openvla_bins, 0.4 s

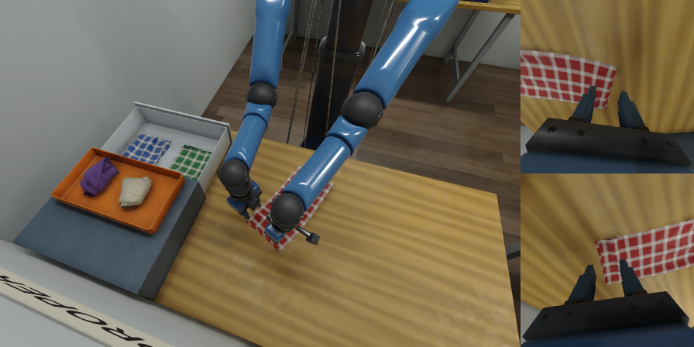R -29 116 835, 17 51 84, 66 -69 28, 44. L 59 182 787, -1 45 90, -68 66 -34, 42. Base. Camera 885, -4 -54 -84

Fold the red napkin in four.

129 146 156 128 128 128 119 129 146 157 128 128 128 113 128 128 128
